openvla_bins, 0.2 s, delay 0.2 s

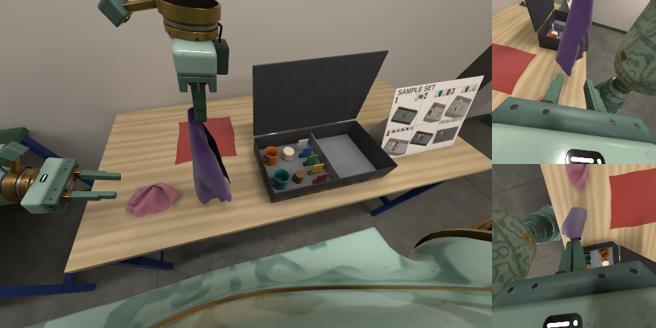R -84 -93 301, -14 59 79, -23 -80 56, 2. L -322 52 395, 89 8 46, 21 80 -56, 40. Base. Head -14 55. Camera 605, 0 -57 -82

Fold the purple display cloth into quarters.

127 127 125 130 135 123 0 128 132 133 129 132 125 92 128 128 128 128 128
